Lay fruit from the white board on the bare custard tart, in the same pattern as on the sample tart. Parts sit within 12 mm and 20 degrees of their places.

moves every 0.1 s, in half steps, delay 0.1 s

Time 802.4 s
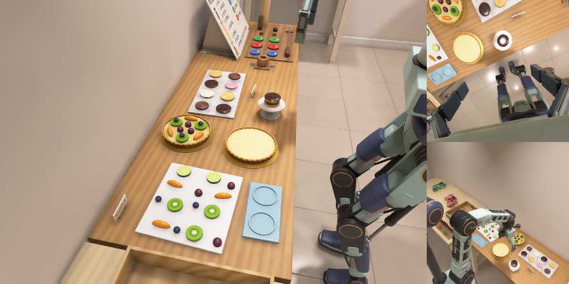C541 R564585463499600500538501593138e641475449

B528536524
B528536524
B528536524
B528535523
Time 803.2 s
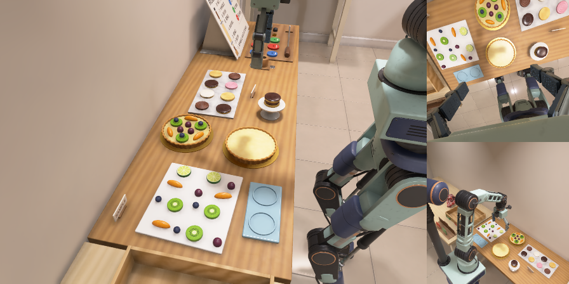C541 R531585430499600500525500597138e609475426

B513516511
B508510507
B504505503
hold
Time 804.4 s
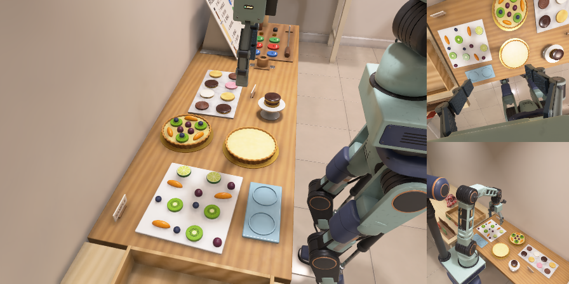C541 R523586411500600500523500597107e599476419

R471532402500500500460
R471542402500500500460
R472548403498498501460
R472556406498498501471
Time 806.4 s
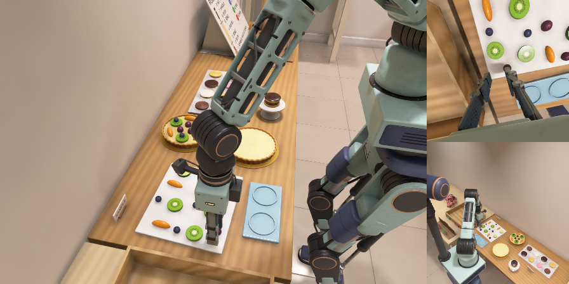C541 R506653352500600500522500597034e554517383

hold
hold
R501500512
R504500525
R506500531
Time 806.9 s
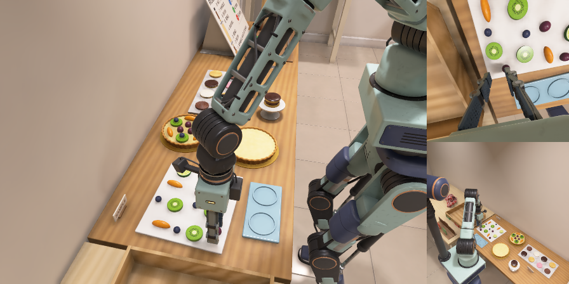C541 R506652355500600500522500597034e554516385

R508500527
R505500516502500499500
hold
hold
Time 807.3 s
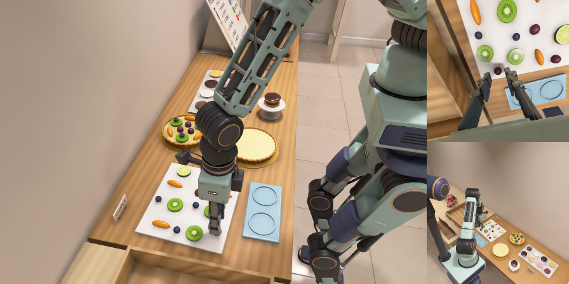C541 R507653359500600500522500597034e554515387

hold
R500516500
R500530500
R500532500
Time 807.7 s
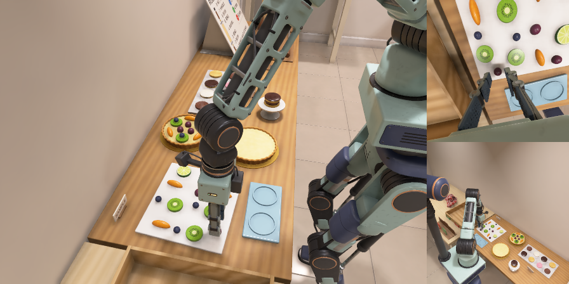C541 R507656359500600500522500597034e553517386

R500524500
R502516499
R502510499
R500502500
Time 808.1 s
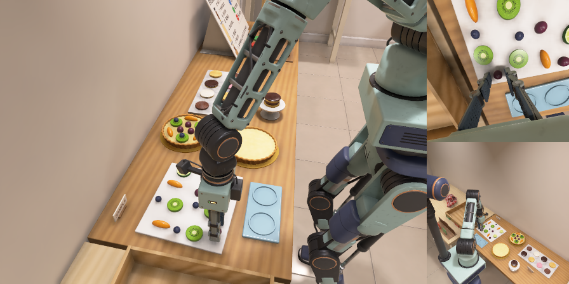C541 R507660359500600500522500597034e552520385

hold
R500500500500500500486
hold
hold
hold
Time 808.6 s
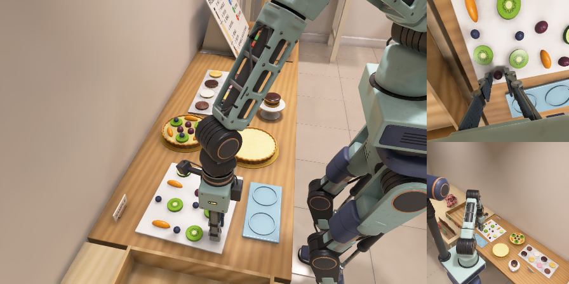C541 R507660359500600500522500597021e552520385

hold
hold
R498498501
R498488501
R501474502
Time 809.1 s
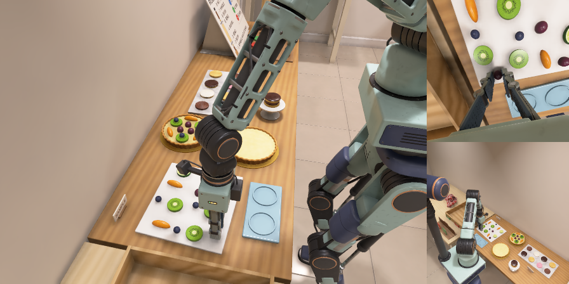C541 R507659359500600500522500597021e552519385

R506458511500496500500
R512448526500492500500
R522452553500492500500
R532464576499490498500
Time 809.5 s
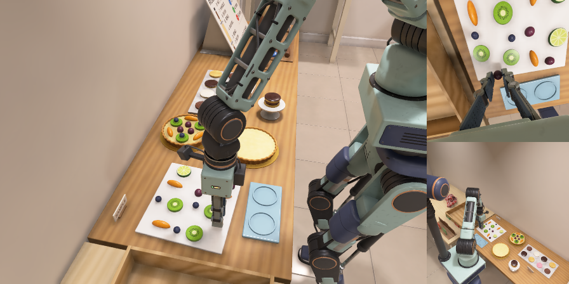C541 R511648367500600500517500599021e556510391

R538480591499488498500
R542490599500488500500
R545496604502490499500
R544498602500490497500
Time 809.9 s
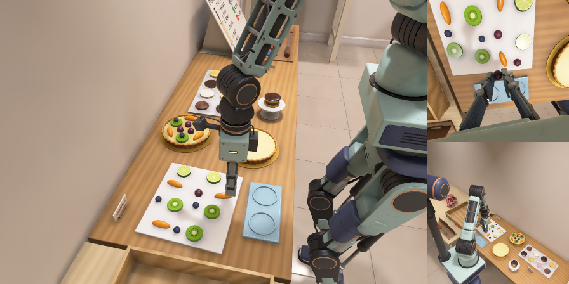C541 R520646389500600500509500600021e559501404

R544500602500488497500
R545500604502488499500
R544502602500490500500
R543502600500490500500
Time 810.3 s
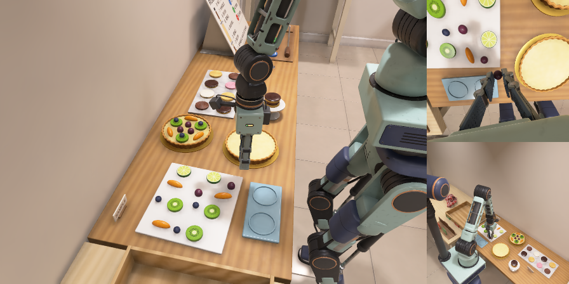C541 R529646411500600499500501600021e561496418

R540504597502488499500
R538506591502488499500
R534508579502490499500
R529508566500490500500
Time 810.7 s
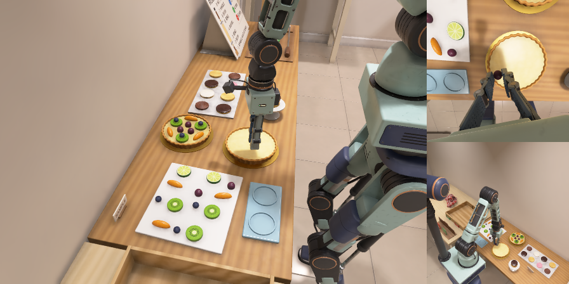C541 R536647429500600500492500600021e564495431

R519508546500490500500
R513508530502492499500
R506506515
hold
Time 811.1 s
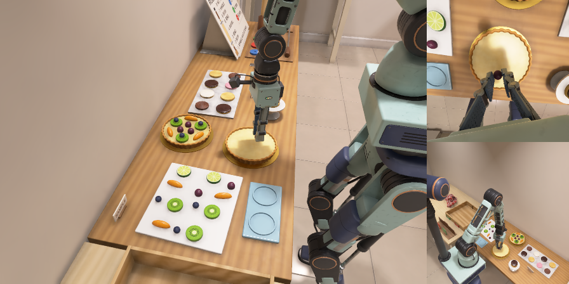C541 R539649436500600500487500599021e564496437

hold
hold
R497516502
R496530505
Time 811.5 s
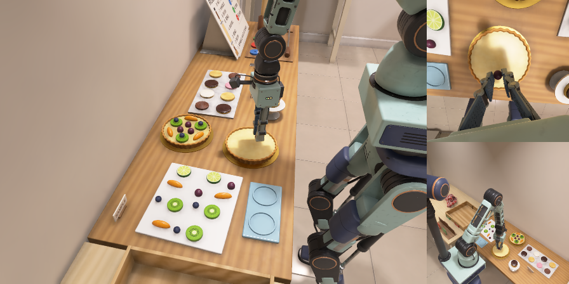C541 R539650436500600500487500599021e563497437

R498532504
R500524503
R500516500
R500508500500500500505
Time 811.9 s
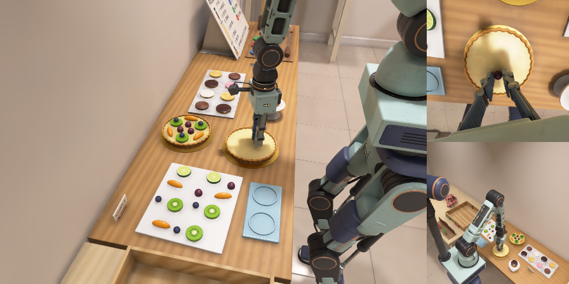C541 R539656437500600500487500599021e558501437

hold
hold
R500500500
hold
R500488500
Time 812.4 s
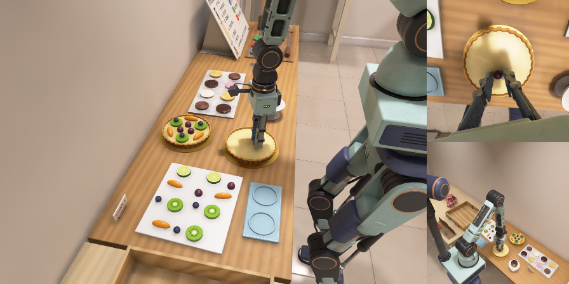C541 R539656437500600500487500599026e558501437

R499474498
R491462484500494500500
R482458466500486500508
R468468441500482500500
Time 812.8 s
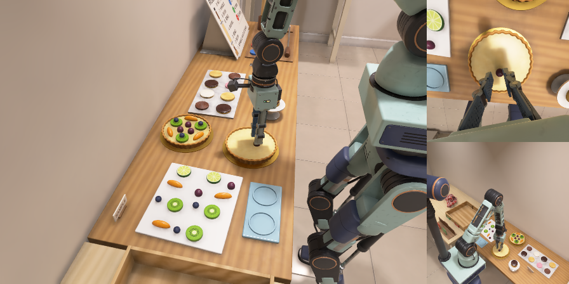C541 R537649433500600500482500598028e563496435

R457482420500480500500
R453492410500478500500
R453498408499478498500
R453506408500478500500
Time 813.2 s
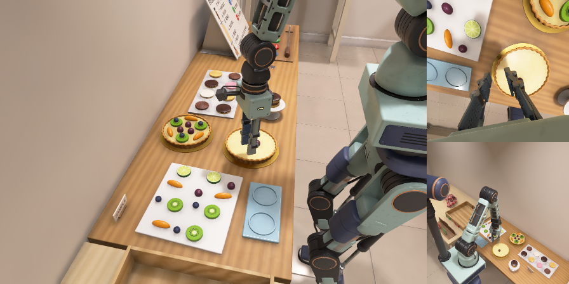C541 R526646412501600500465500594034e561497425

R455512414498478501500
R461518424498478501500
R468522441498480501500
R479524458498482501500
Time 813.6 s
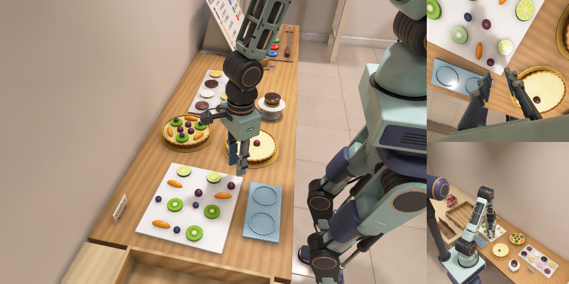C541 R519650398500600500452500588034e555503416

R489522476500486500500
R496512491500492500500
R499504498
hold
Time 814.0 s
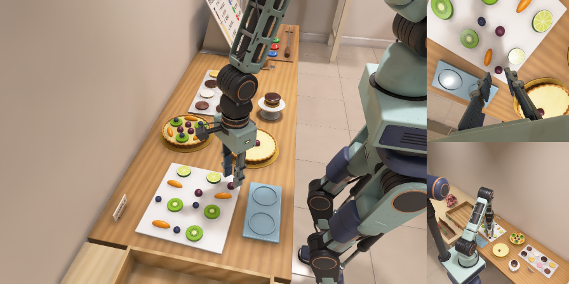C541 R517653395501600500446500584034e553506414

hold
R498514501
R497528502
R497530500
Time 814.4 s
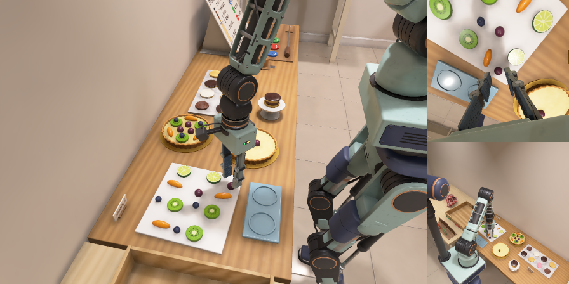C541 R517656395501600500446500584034e551508414

R500524500
R501516502
R498508501
hold
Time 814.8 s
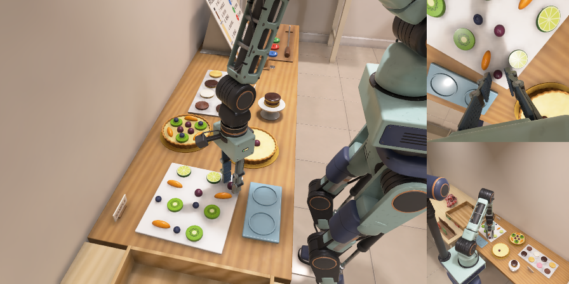C541 R517659395500600500446500584034e549511413

hold
R502500499498500501486
hold
hold
hold
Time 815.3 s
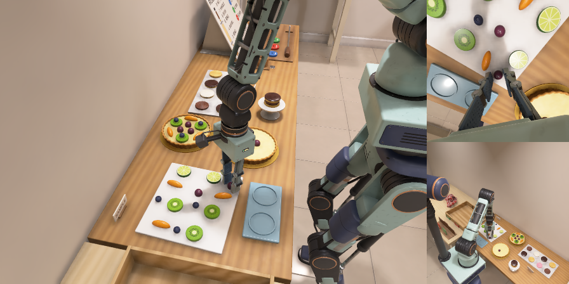C541 R517659395500600500446500584020e549510413

hold
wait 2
R500488500
R500474503500502500500
R504456512500510500500
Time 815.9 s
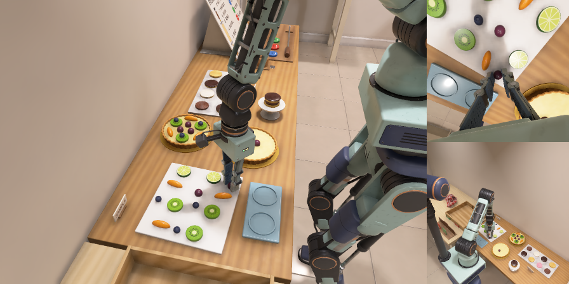C541 R517657395500600500447500585020e550508414

R508448524500518500500
R518452547500524500500
R526466568502528499500
R530482580502530499500
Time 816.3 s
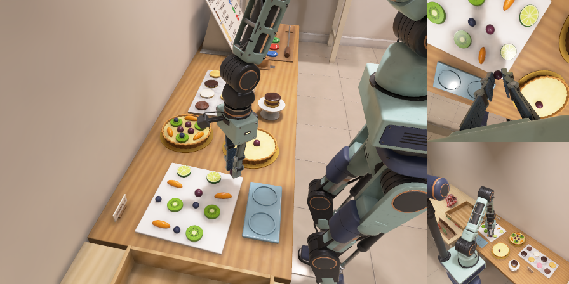C541 R520648403500600500459500591020e558500420

R530494583500530500500
R530502583500530500500
R532504583500530500500
R529506576502530499500
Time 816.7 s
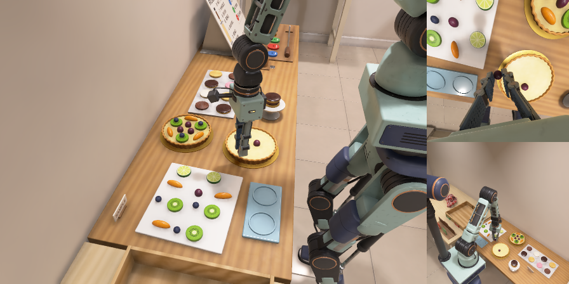C541 R526647421499600500481500598020e561497429

R525510564500530497500
R518514547500526500500
R511514532500520500500
R505506514502510499500
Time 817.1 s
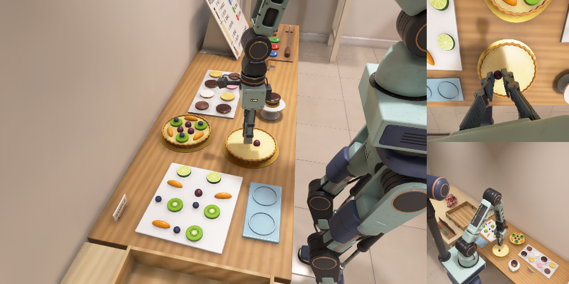C541 R531649433500600499502501600020e561497435

R501502504
R500500500
hold
R500502500
